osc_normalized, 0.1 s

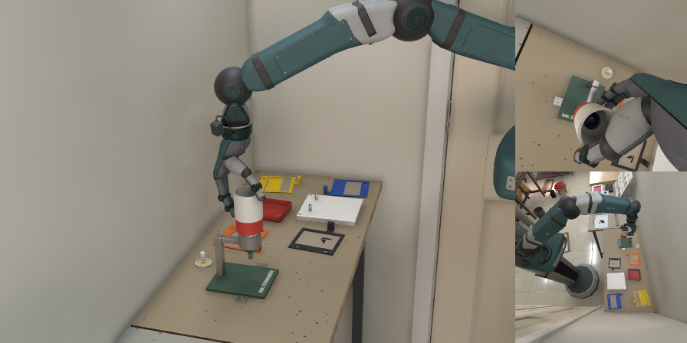R 576 364 190, -59 9 -80, 79 -12 -60, 72, tips 16 2 125, 23 89 126, 6 89 125. Camera -65 1324 743, 50 -78 -39, -85 -52 -4

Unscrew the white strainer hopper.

[-0.005, 0.005, -0.004, 0.006, -0.002, 0.342, -0.19, 0.000, 0.000, 0.000, 0.000, 0.000, 0.000, 0.000, 0.000, 0.000]
